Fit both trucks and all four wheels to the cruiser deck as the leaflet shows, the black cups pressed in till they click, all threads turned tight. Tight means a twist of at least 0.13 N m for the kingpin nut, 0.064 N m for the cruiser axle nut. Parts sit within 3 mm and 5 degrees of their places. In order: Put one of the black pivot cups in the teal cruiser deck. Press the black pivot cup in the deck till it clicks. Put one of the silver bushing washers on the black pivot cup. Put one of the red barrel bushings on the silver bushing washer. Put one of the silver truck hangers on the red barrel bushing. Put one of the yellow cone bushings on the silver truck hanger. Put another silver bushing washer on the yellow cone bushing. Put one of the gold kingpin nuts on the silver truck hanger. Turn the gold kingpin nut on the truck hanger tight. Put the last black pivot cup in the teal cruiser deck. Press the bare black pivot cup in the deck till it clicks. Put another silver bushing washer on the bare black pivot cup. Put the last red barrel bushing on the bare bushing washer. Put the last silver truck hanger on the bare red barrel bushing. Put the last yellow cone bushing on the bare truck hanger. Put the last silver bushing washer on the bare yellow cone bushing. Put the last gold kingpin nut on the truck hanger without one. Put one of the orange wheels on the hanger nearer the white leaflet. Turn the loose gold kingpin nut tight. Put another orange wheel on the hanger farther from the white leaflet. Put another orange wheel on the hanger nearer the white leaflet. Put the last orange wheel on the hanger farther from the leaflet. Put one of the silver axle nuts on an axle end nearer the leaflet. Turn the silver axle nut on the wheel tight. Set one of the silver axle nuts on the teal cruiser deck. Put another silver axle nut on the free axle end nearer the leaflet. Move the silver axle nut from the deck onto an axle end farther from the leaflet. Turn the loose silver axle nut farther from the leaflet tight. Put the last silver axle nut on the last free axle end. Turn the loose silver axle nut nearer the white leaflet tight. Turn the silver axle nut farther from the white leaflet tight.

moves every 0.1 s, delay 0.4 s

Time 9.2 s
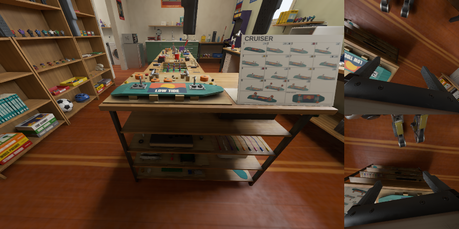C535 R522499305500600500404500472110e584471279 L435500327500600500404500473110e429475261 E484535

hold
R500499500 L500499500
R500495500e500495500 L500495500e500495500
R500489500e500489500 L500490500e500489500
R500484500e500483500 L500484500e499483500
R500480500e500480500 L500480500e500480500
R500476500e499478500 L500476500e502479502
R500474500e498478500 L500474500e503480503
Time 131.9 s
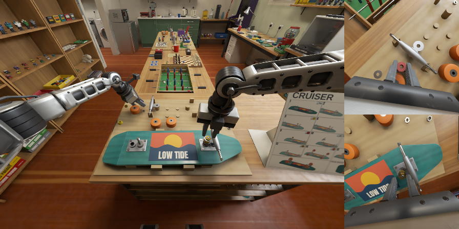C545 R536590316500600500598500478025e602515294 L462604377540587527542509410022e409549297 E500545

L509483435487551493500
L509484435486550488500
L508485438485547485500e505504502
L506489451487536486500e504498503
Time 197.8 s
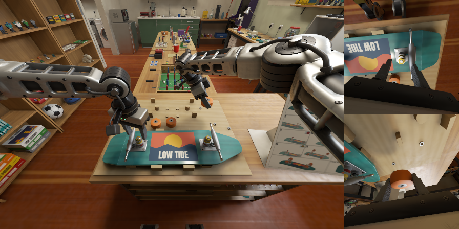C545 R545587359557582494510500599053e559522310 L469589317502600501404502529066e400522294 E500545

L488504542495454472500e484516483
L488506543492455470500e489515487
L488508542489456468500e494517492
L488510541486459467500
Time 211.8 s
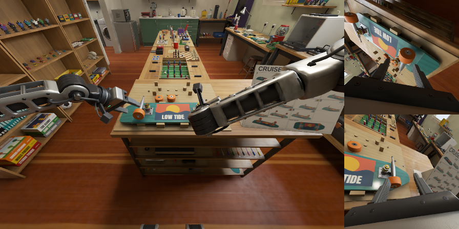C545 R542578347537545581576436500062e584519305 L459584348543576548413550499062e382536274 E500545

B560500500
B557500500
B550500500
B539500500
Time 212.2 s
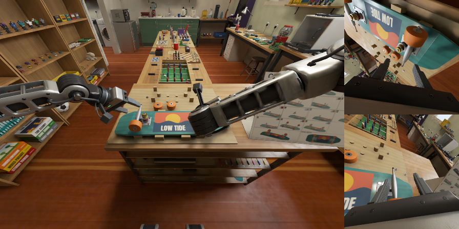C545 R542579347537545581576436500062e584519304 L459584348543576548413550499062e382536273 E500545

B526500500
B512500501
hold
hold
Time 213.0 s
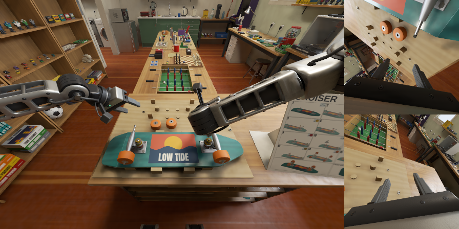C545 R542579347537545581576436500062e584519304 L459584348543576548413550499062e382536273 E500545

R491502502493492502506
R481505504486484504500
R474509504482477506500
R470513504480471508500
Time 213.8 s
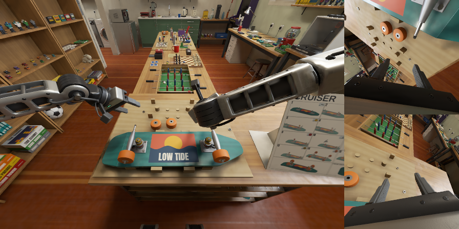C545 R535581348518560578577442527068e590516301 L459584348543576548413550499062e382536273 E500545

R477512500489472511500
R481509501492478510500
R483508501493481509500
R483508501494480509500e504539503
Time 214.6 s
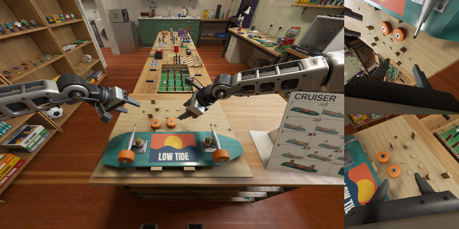C545 R513592350448580531532485593068e597518298 L459584348543576548413550499062e382536273 E500545

R481511498495474518500
R486509499496480515500
R492506499498488510500
R497503499
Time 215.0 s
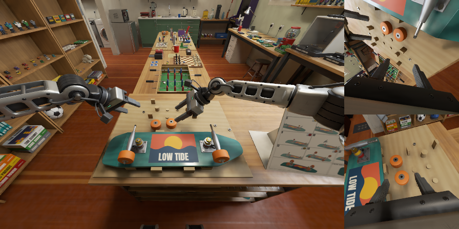C545 R505596350428570502500497600068e595543299 L459584348543576548413550499062e382535273 E500545

R500501500500499501500
hold
hold
R500511500
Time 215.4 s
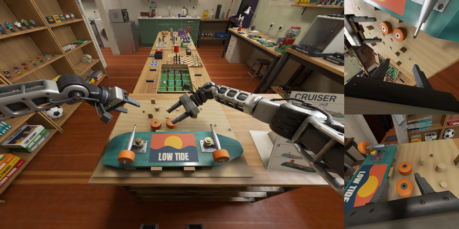C545 R499600349418552475471501596068e580555302 L459584348543576548413550499062e382535273 E500545

R500522499
R499525499
R499521500
R499514500
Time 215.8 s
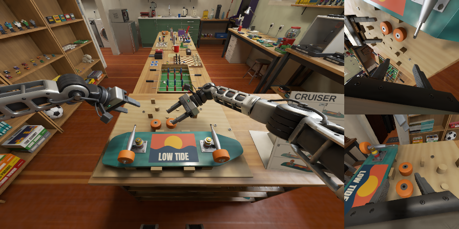C545 R499600349418551474470500595068e579556302 L459584348543576548413550499062e382535273 E500545

R499507500
R500503500
hold
hold
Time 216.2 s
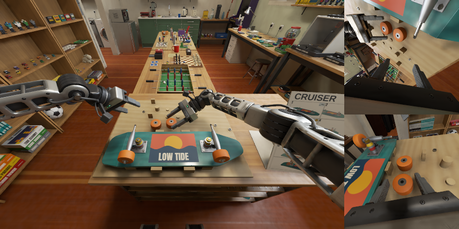C545 R499610349418551474470500595068e575561302 L459584348543576548413550499062e382535273 E500545

R500500501500500500460
R500499501500500500460
R500499500500500500460
R500499500500500500490
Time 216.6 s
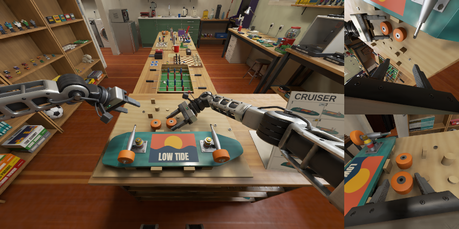C545 R499612348418551474470500595068e574561301 L459584348543576548413550499062e382535273 E500545

R500500500500500500490
R500500500500500500490
hold
hold
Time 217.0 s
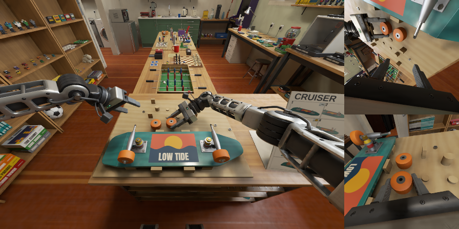C545 R499611348418551474470500595052e574561301 L459584348543576548413550499062e382535273 E500545

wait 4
R500500499
hold
hold
hold
R500494500
R502487499498501499500
R509483498489505492500
R517481496477510484500
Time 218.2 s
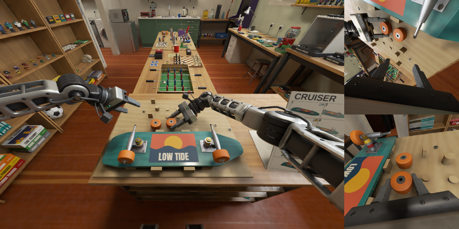C545 R499612348418551474470500595052e574561301 L459584348543576548413550499062e382535273 E500545

R526477495468515477500
R532475494464520472500
R536475493463523468500
R538475493465525466500
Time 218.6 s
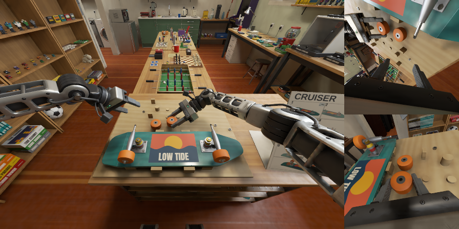C545 R500607348420553473473508596052e577558302 L459584348543576548413550499062e382535273 E500545

R539476493468527465500e507463503
R540478493470528463500
R541481493473530462500
R540483493477530463500
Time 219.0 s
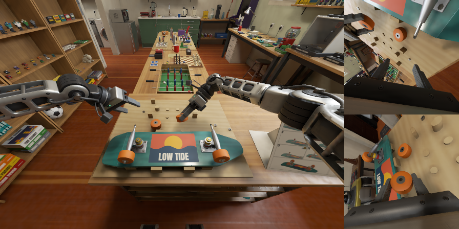C545 R513597345435566463513558580052e583545304 L459584348543576548413550499062e382535273 E500545

R533489494483524470500
R524495495489516478500
R512499497494508488500
R503500499498503496500
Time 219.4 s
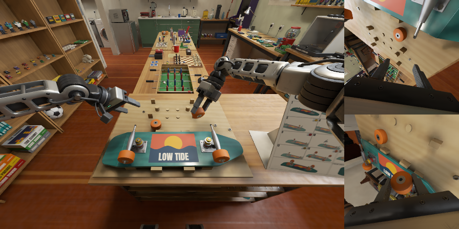C545 R531588342457577453573560533052e586530305 L459584348543576548413550499062e382535273 E500545

R500500500
hold
R500502501
R502513500
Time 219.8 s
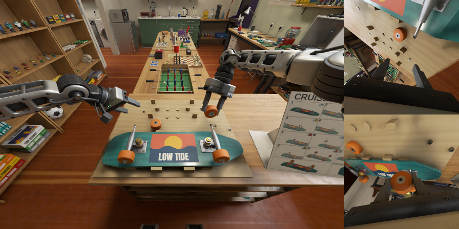C545 R542585340471580448594535501052e586525304 L459584348543576548413550499062e382535273 E500545

R503525499
R505531499
R504529500501500500500
R503519498
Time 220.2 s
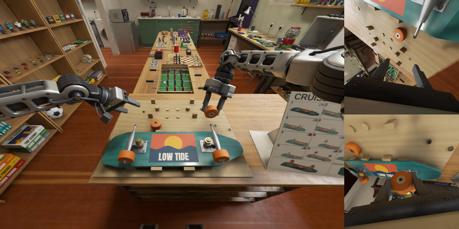C545 R542585340471581448594534501052e586525304 L459584348543576548413550499062e382535273 E500545

R501508497
hold
hold
hold
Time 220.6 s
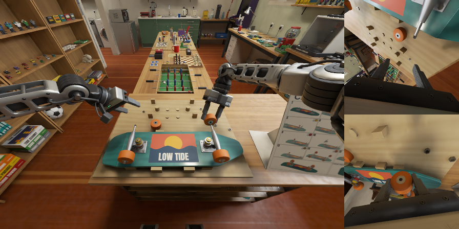C545 R543598340471581449594534501052e586531305 L459584348543576548413550499062e382535273 E500545

R500500498
R500500497
R501501497
R500501497
R500500496
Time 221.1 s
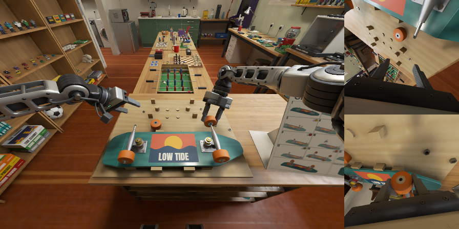C545 R543599339471581449594534501052e587532304 L459584348543576548413550499062e382535273 E500545

R500499495
R500499496
hold
R500500500
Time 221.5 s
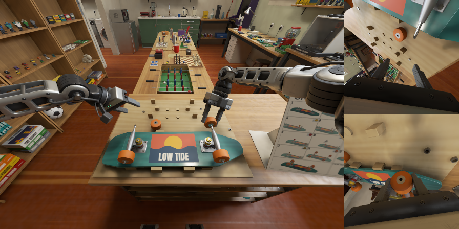C545 R544599338471581449594534501052e588532304 L459584348543576548413550499062e382535273 E500545

hold
R500500499500500500505
R500500493
R500500487e511494495
R500499484e512493493
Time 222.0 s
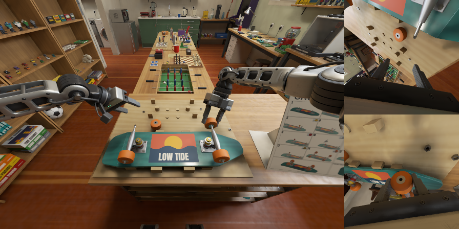C545 R544599336471581449594534501052e589531303 L459584348543576548413550499062e382535273 E500545

R500499485e510495495
R500500490
R500500494
hold
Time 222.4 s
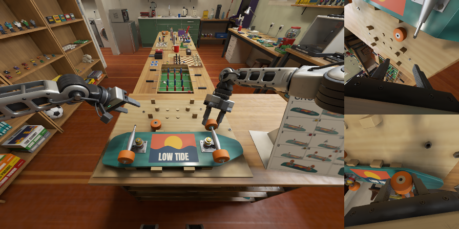C545 R544599333471581449594534501053e592530302 L459584348543576548413550499062e382535273 E500545

R500500498499500500510
R500500499500500500509
R501497501
R506484510
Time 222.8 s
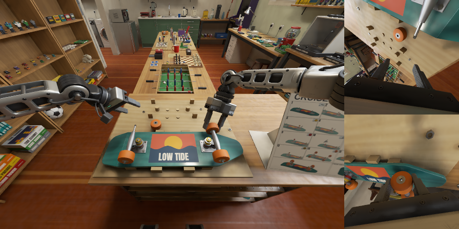C545 R544599329471581449594534501053e595528300 L459584348543576548413550499062e382535273 E500545

R510473518
R507479513
hold
hold
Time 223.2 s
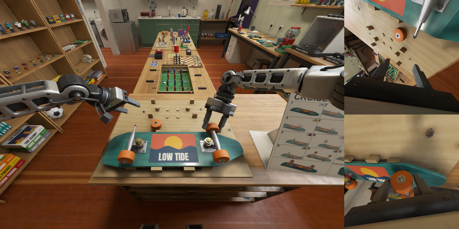C545 R544599329471581449594534501062e596528300 L459584348543576548413550499062e382535273 E500545

hold
hold
R500500501
R500501501
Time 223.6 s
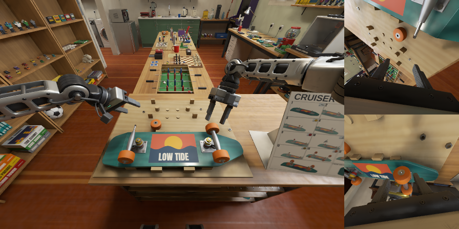C545 R546591334471581449594534501062e594526300 L459584348543576548413550499062e382535273 E500545

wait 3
R506501502496507489461 L510502500489496490497
R513502504492515476500 L521505500477491480500
R517504505491522465500 L528511500466487474500
R520506505492526459500 L530515498459485472500
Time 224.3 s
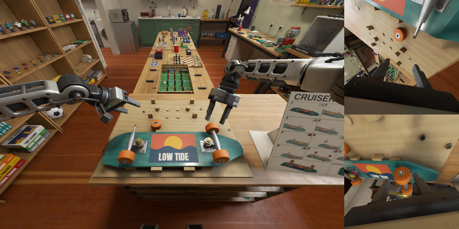C545 R546591334471581449594534501062e594526300 L459584348543576548413550499062e382535273 E500545

R522508505495528456500 L530518497454484474500
R522509504499528455500 L529519497450486478500
R521510503503527454500 L527520497448488483500
R520510503507526454500e476510508 L524520498449490487500
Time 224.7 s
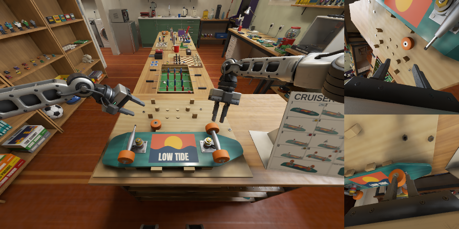C545 R551592335486583446598503480023e588524303 L466587348558576530430565471059e386538279 E500545

R519511503511525455500e480513505 L517517498458494492500
R519511503515524455500e481516505 L510512499471497496500
R518511503518522455500e480517504 L504506499485499499500
R517511503522521456500e483522502
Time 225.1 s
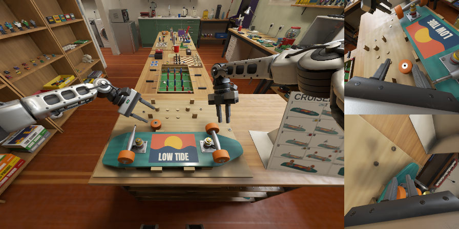C545 R562597337523579443555441441023e574525308 L480596347580559488463532413059e404551293 E500545

R516512504525519457500
R515512504527516460500e482523500
R510510503523511468500e486520498
R507507502517507478500e490514498
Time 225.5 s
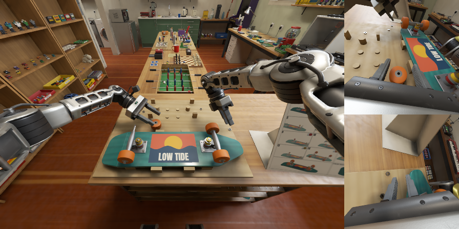C545 R569601338549568446495440420023e567530310 L484600346584546472468500405059e412555297 E500545

R503503501509503489500e494506499
hold
hold
hold
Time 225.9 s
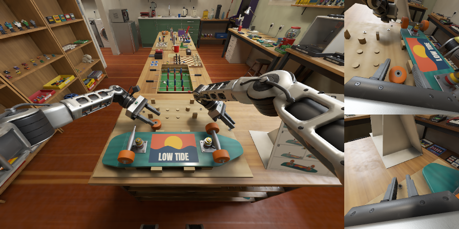C545 R575605340572551453452488413023e561540310 L484600346584547472468500405059e412555297 E500545

R499507501 L500511501
R499514502 L500522501
R499516502e493520495 L500525501
R499513502e494518495 L500521502
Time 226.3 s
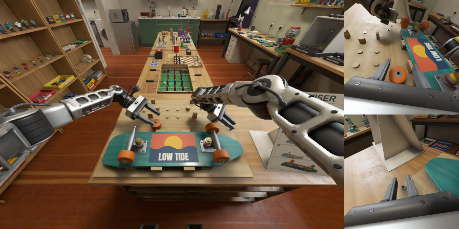C545 R576606340576547455449500414023e559541309 L484600346584547472468500405059e412555297 E500545

R499509500e496512496 L500514501
R499505500e499507497 L500508500
R501502500
hold
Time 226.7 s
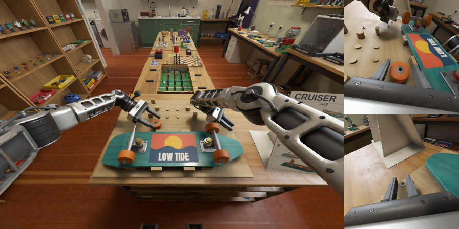C545 R575612341576547455449499414023e556549308 L484608346584547472468500405059e417559298 E500545

R500502500
R500502500500500500477 L500500501500499500460
L500500501500500500460
L500500500500500500460
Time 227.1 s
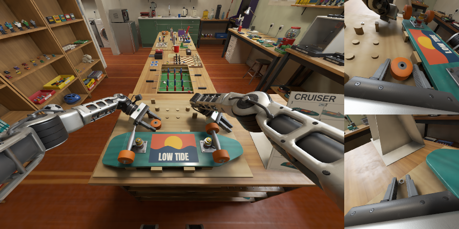C545 R575613341576547455449499414023e555551307 L484612347584547472468500405059e418560298 E500545

L500500500500500500490
L500500500500500500490
L500500500500500500490
hold
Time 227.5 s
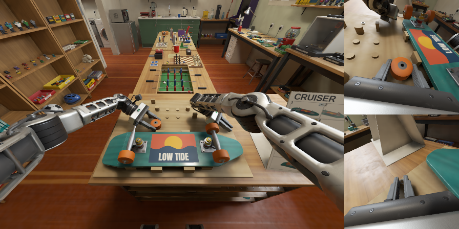C545 R575613341576547455449500414012e555551307 L484612347584547472468501405052e418560298 E500545

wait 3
R500491499 L500494500
R500480499 L500488500498499501500
R500473500 L496483499489495506500
R500475500 L491482497478491512500
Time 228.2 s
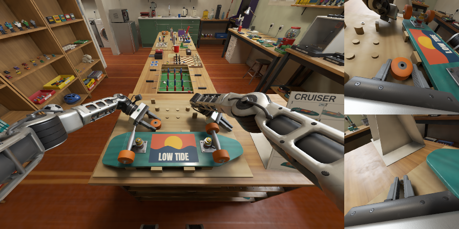C545 R575613341576547455449500414012e555551307 L484612347584547472468501405052e418560298 E500545

R500484500 L486478496469486517500
L483475495464483521500
L480475495462480524500e491469505
L479475494463479526500
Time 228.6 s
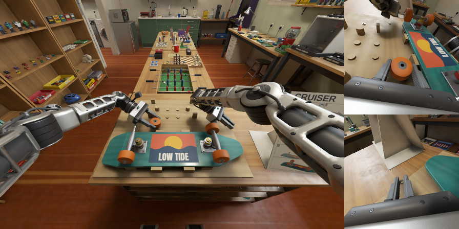C545 R575607341576547455450499414012e560544309 L484607346583548472471493404052e415558298 E500545

L478476494464478527500
L477477493465477527500
L476477493467476528500
L476479493470476527500
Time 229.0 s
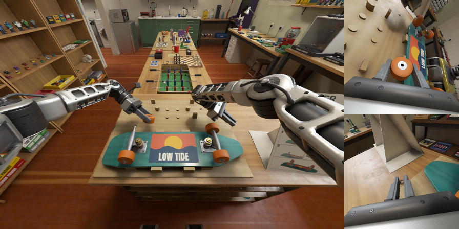C545 R575602341576547455449499414012e561541309 L476597344575556464504442418052e411547299 E500545

L480485494476480523500
L485492495484486516500
L493497497492493508500
L498499499497498503500
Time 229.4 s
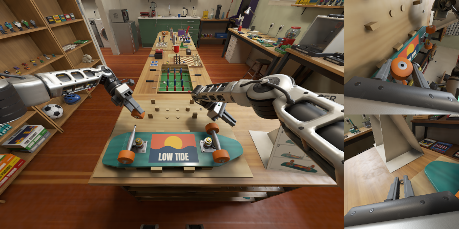C545 R575603341576547455449499414012e561541309 L466587342564564457554423466052e408535299 E500545

hold
hold
L502510500
L505520500500501499500
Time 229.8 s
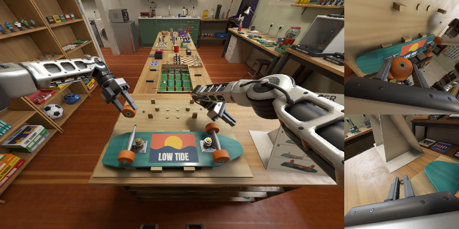C545 R575603341576547455449499414012e561541309 L460583339557568453576435499052e406529299 E500545

L506524500
L506523500
L506522500500501500500
L506521500
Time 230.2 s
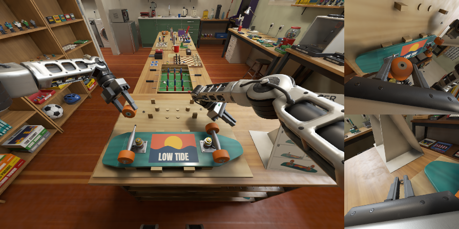C545 R575603341576547455449499414012e561541309 L460586339556568453576435499052e408532299 E500545

L504515499
L502507498500500501500
L500501498
hold
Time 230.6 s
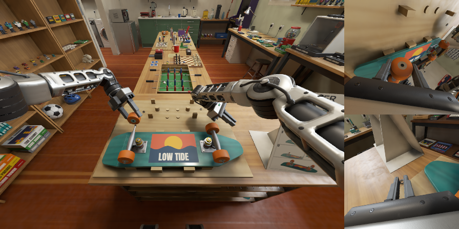C545 R575603341576547455449499414012e561541309 L463595339556567452576435498052e410536301 E500545

hold
L500500500
hold
L500500498
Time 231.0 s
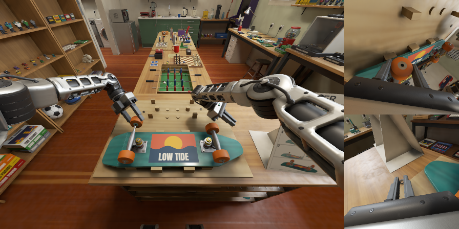C545 R575603341576547455449499414012e561541309 L464599339556567451576436498052e411538301 E500545

L500500497
L500501497
L500501497
L500500495
L500499494e496495499
hold
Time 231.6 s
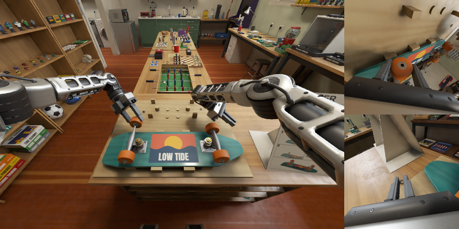C545 R575603341576547455449499414012e561541309 L464599338556568452576436498052e410538301 E500545

L500500499
hold
hold
L500499493500500500506
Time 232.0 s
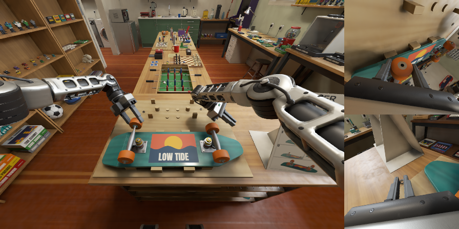C545 R575603341576547455449499414012e561541309 L464599336556567452576436498052e409536300 E500545

L500499486
L500500484
L500500485
L500500489
L500500494
